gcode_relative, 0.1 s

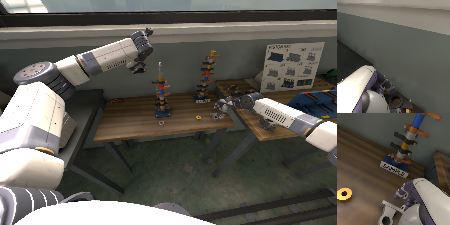R 687 -184 53, -7 25 -97, 96 29 0, 45, tips 16 5 124, 15 88 126, 6 44 74, -10 40 66, -21 39 60. L 708 305 285, 49 -9 -87, -18 -98 0, 13, tips 15 -27 124, 15 -66 125, 6 -45 63, -10 -43 56, -22 -42 51. Base. Head 12 46. Camera 129 17 578, 68 15 -72, 21 -98 0

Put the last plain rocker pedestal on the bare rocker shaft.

T1 G91 G1 X0.0 Y0.0 Z0.0 A0.0 B0.0 C0.0 S45.5
T2 G91 G1 X-2.5 Y-14.7 Z20.8 A0.0 B0.0 C-1.7 S0.0
